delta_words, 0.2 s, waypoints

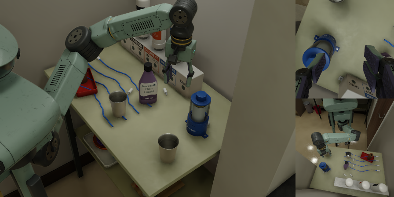R 104 705 880, 0 100 0, -91 0 40, 60. Base. Camera 963, 0 67 74, 100 0 0

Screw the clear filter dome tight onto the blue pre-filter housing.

R left 41 up 2 away 2 tipnear 1 ccw 2 B500500500
